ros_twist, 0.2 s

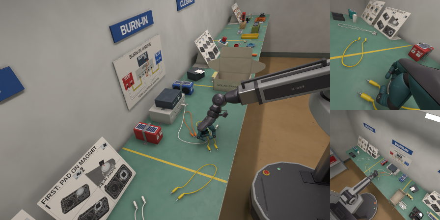R 613 101 37, -19 30 -93, 91 41 -5, 6, tips 18 30 104, 18 66 105, 7 36 87, -9 31 78, -18 32 70. Base. Camera 553 820 785, 29 -76 -58, -96 -25 -15

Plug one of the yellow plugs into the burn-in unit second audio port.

twist: {linear: {x: -0.023, y: 0.048, z: -0.043}, angular: {x: 0.04, y: 0.16, z: 0.05}}
gripper: {position: 0.006}
thumb: {thumb_x: 0.000, thumb_y: 0.000, thumb_z: 0.000}
index: {index_x: 0.000, index_y: 0.000, index_z: 0.000}
middle: {middle_x: 0.000, middle_y: 0.000, middle_z: 0.000}
ring: {ring_x: 0.000, ring_y: 0.000, ring_z: 0.000}
little: {little_x: 0.000, little_y: 0.000, little_z: 0.000}
cmd_vel: {linear: {x: 0.000, y: 0.000}, angular: {z: 0.00}}
